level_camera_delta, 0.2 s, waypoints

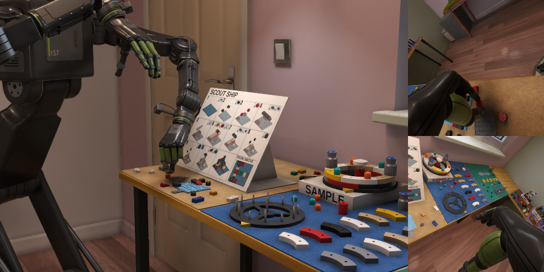R -169 68 1324, 0 100 0, 88 0 -47, 96, tips 15 -12 123, 21 106 124, 4 106 125, -13 107 122, -28 104 102. L -108 374 1559, 0 100 1, 42 -1 91, 3, tips 15 -34 124, 16 -59 125, 7 -45 62, -10 -42 56, -22 -41 51. Base. Camera 416, 0 17 98, 100 1 0

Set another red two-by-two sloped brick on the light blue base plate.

R500500500 L518505451499535500497t502485495i502513496m500500500r500500500l501502501 B500500500
